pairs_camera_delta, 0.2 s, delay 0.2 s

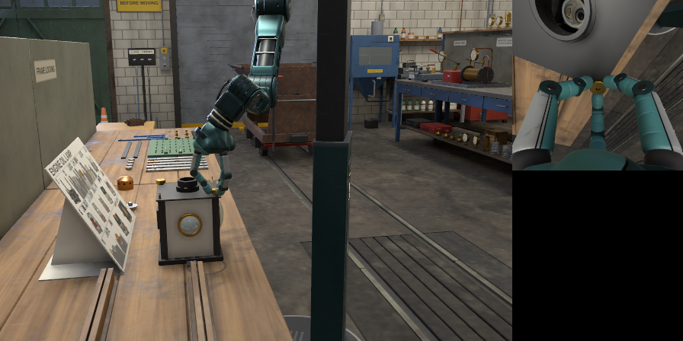R -98 43 1244, 1 97 23, 100 -3 8, 19, tips 0 -17 151, 16 9 151, -16 9 151. Base. Camera 517, -1 -97 -23

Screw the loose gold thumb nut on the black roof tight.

position x=+0 y=-1 z=-1 rotation rx=+0.5 ry=+36.7 rz=+9.0 grip=-15 thumb thumb_x=+0 thumb_y=+12 thumb_z=-5 index index_x=-17 index_y=-10 index_z=-9 middle middle_x=+17 middle_y=-9 middle_z=-9 | base forward=+0 left=+0 turn_left=+0.0
